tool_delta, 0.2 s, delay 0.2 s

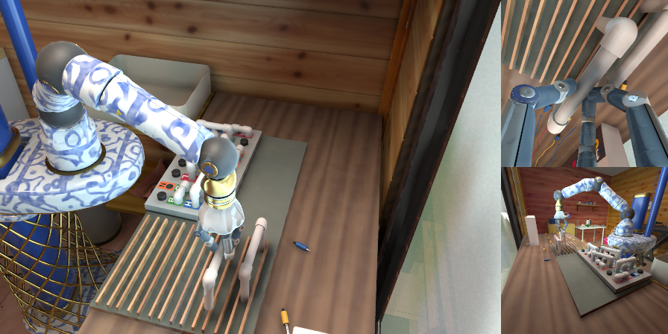R -54 750 604, 1 100 0, 97 -1 -26, 12, tips 0 -19 145, 4 10 142, -6 10 142. Base. Camera 920, 0 65 76, 100 -1 0

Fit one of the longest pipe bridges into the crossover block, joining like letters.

R582468453500500501509t500531481i477480476m523480476 B500500500
